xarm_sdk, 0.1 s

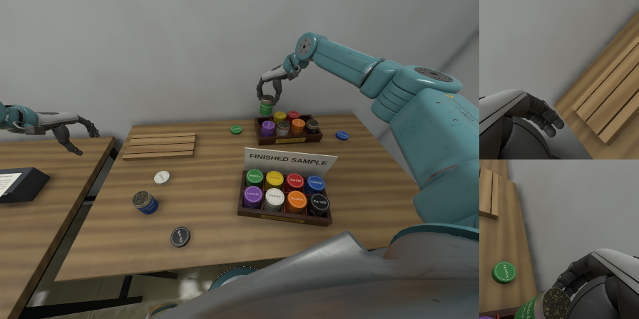R 657 -337 162, 0 3 -100, 87 49 1, 46, tips 15 16 124, 22 77 125, 4 77 125. L 658 316 143, 0 0 -100, -92 38 0, 65, tips 15 -7 125, 22 -87 125, 4 -86 125. Base. Head -20 51. Camera 140 -26 515, 58 -21 -78, -35 -94 0
right.set_servo_cartesian([656.9, -337.0, 162.4, 179.5, -1.4, 119.6])
right.set_gripper_position(407)
right.move_thumb(15.5, 16.1, 124.3)
right.move_index(21.6, 76.8, 125.3)
right.move_middle(4.2, 77.3, 125.1)
left.set_servo_cartesian([657.8, 315.6, 142.8, 179.9, -0.2, -112.4])
left.set_gripper_position(571)
left.move_thumb(15.3, -6.8, 124.6)
left.move_index(21.6, -86.7, 125.5)
left.move_middle(4.2, -86.0, 125.3)
base.move(0.0, 0.0, 0.0)
head.move(-20.2, 51.5)

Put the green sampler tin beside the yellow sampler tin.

right.set_servo_cartesian([658.3, -340.2, 154.0, 179.5, -0.7, 120.0])
right.set_gripper_position(276)
right.move_thumb(16.4, 25.9, 123.3)
right.move_index(21.3, 71.8, 125.2)
right.move_middle(4.6, 74.9, 125.0)
left.set_servo_cartesian([657.3, 315.5, 143.4, 180.0, -0.2, -112.4])
left.set_gripper_position(573)
left.move_thumb(15.3, -6.9, 124.6)
left.move_middle(4.3, -86.1, 125.3)
